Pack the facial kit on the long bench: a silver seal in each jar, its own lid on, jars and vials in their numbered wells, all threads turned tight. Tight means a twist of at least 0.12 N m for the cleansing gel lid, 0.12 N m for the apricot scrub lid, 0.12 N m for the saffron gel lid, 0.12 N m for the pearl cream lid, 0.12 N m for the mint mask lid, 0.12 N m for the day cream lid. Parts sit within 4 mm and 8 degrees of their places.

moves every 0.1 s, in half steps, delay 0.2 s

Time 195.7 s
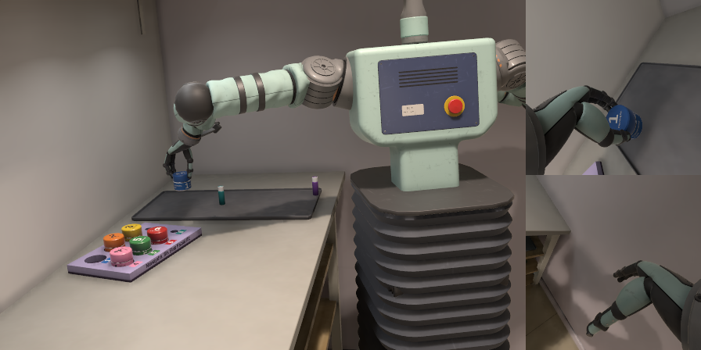C514 R617596714500600500494500600080t513490603i518589604m503590605e690573691 L431608681501600501592500462041t512487604i520433605m506433605e457546598

L463494443498420500500
L446494417498456500500
L436496397498484500500e521540426
L435496387e534554411
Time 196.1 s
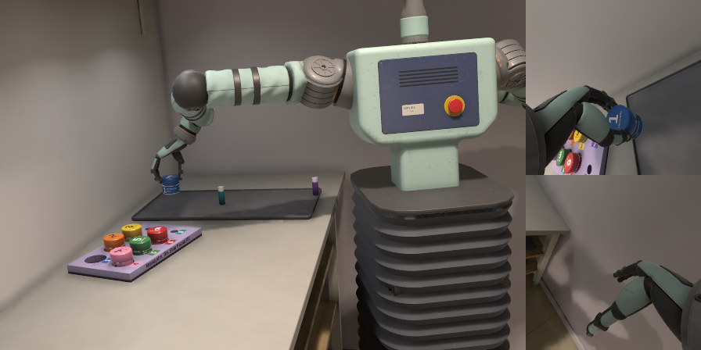C514 R617597715500600499494501600080t513490603i518589604m503590605e690573691 L423608671500600501597500525041t512487604i520433605m506433605e455540606

L439496387498498502500e541562418
L445498386e544558430
L450498388e548552435
L453498386e547544445
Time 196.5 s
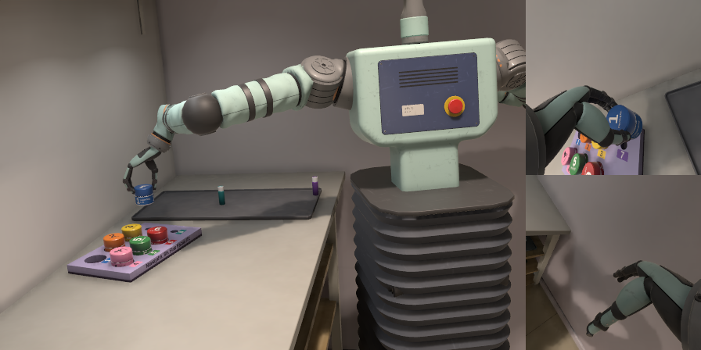C514 R617596714500600500494500600080t513490603i518589604m503590605e690573691 L409608647500600501595500530041t512487604i520433605m506433605e462552588

L457496381e546544456
L461496379t505460485i498521495m498521493e545538462
L467498379e539522466
L471498380e536526475
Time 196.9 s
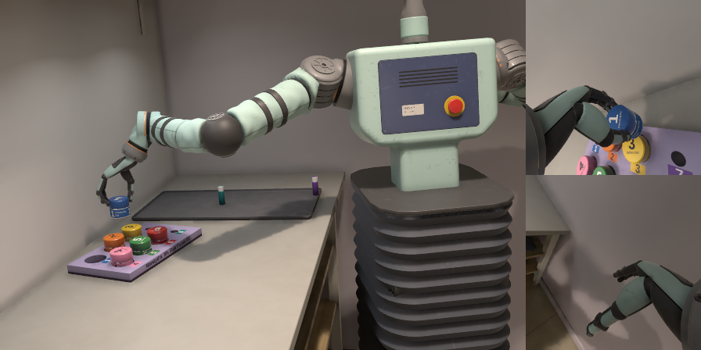C514 R617596714500600499494501600080t513490603i518589604m503590605e690573691 L398607621500600500595500530041t512487604i520433605m506433605e472562575

L475498384e530524481
L482504391e526512482
L489512419
L496522460
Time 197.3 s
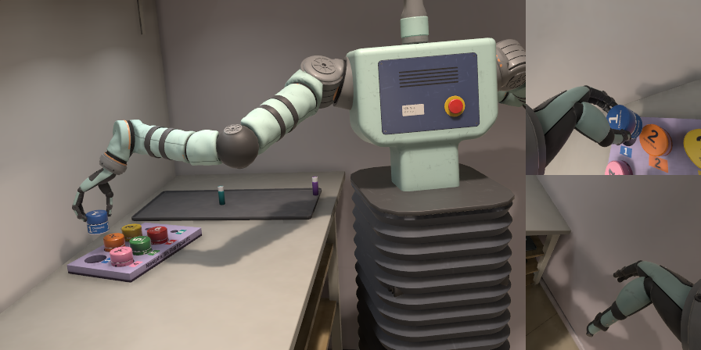C514 R617596714500600499494501600080t513490603i518589604m503590605e690574691 L391608595500600500596500530041t513487604i520433605m504433605e480567569

L501524490500500500500
L502514502
L502504502
hold
